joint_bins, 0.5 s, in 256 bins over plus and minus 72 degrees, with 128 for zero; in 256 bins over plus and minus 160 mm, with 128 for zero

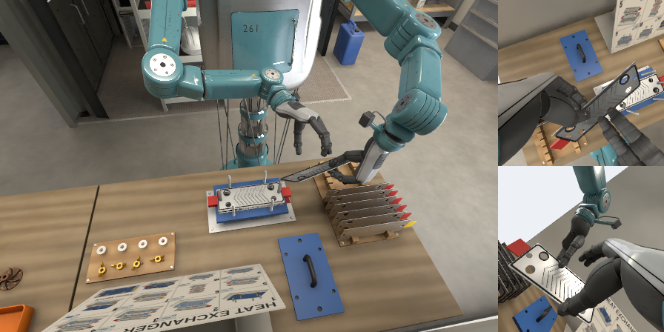R joints 67 15 -103 108 -22 -78 89, 479 60 242, 68 13 -72, 65 36 68, 87, tips 15 -4 124, 24 98 125, 7 98 125. L joints 76 22 -76 56 91 -82 49, 525 108 226, -61 -43 -66, -72 -4 70, 0, tips 15 -44 123, 23 -58 125, 6 -56 124. Torso joints 459. Base. Camera 885 -176 733, -61 11 -79, 16 99 2

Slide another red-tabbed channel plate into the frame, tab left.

127 127 128 125 127 129 128 231 128 128 128 128 128 128 128 128 128 128 128 128 128 128 128 128 0 128 128 128 128 128 128 128 128 128 128 128 128 128
